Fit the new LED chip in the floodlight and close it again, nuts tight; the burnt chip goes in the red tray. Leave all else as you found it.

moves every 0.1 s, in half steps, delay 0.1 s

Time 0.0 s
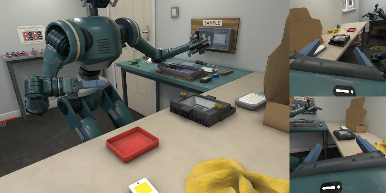C522 R454558423594507533534466412110e368593460 L567549529477507403413543524110e513569608

hold
R500496500 L500496500
R500484500e500482500 L500482500e500482500
R500466500e501464502 L500466500e500466500
R500452500e499454498 L500452500e500454500
R500446500e499456494 L500448500e503452501
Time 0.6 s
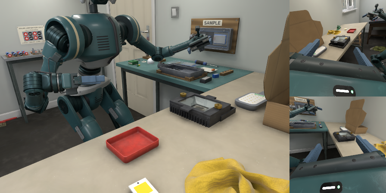C522 R454553423594507533534466412110e368589459 L567544529477507403413543524110e513565608

R500448500e499456494 L500448500e503454501
R500456500e499458498 L500456500e500458500
R500460500e501460502 L500460500e500460500
R500460500e501460502 L500462500e500460500
R500462500e500460504 L500464500e498460501
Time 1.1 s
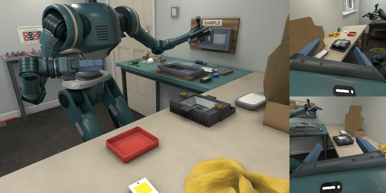C522 R454540423594507533534466412110e368578458 L567531529477507403413543524110e514553608

R500474500e501460511 L500474500e496464500
R500490500 L500488500
hold
hold
hold
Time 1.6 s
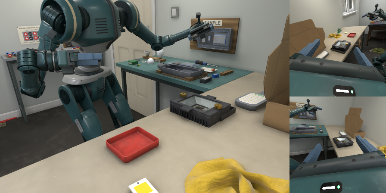C522 R454536423594507533534466412110e368570460 L567527529477507403413542524110e513547608

hold
R522506495519504519460 L487516475507504501460
R546514490541508540460 L474534450513510503460
R564522485558514556460 L463550429518514504460
R574524482567520565460 L457558421522514504460
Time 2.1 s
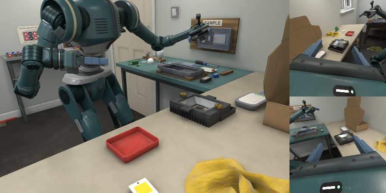C522 R461538422593518532534490407093e366568453 L563532522473513405413540530092e514547607

R576524481569528568460 L456558419524514503500
R574526482566536567460 L457556421522514504500
R572526483560540564467e543432377 L459556424522514504500
R570524487555544559500e563436391 L461554428522514504500
R567524490553548558500e578444406 L463552429522512504500
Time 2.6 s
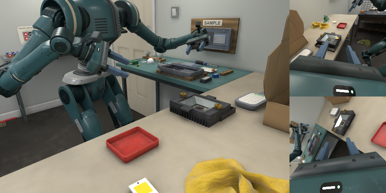C522 R481545418580552529493555417048e370552419 L552547501459531414418528549056e519549597

R564526494548554559500e600472433 L461552428521512502500
R562526498545558558500e622498458 L460552426521512502500
R566530506544566559500e638512476 L458556423522512504500
R570536514542576559500e649512493 L456560419524512503500
R571538520537586560500e651508510 L456560419526514502500
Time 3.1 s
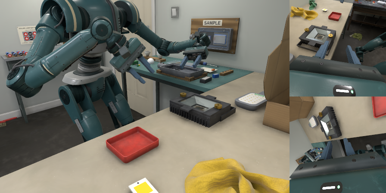C522 R498553417558579520428561468038e398547403 L541562481448546427424514563056e524552581

R568538528532590558500e646496522 L458556423526512502500
R568540532525592557500e631468514 L467544436521510501500
R567540533517596554500e617440505 L476532454513506500500
R561538527507596548500e611444519 L487518475509502500500
R556534525501590542500e606466544
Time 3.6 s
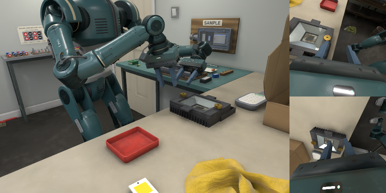C522 R516564425521597507415515551038e435541406 L532574464442557442430500571056e527551562

R546528524499572532500 L500500500
R533520517496554522500
R520510508495532512500
hold
hold
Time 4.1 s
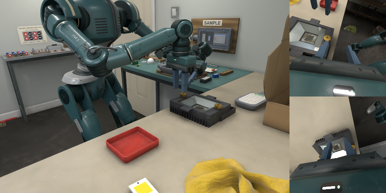C522 R525569429500600499449500586038e455536417 L531574464442558443430500571056e527551560

hold
hold
B505503499
B516508496
B529515492
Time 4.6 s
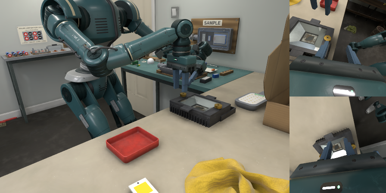C522 R526569429501600499449501586038e456536417 L532573464442558443430500571056e528551560

R504504500501500502500 B541521488
B549525486
B552526485
B550525486
B543522488
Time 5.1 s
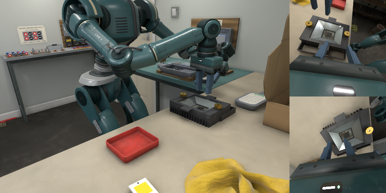C522 R548570421500600500453500588038e475536413 L556574456439558445433500574056e553551554

B531516491
B517509495
R496498500
hold
hold
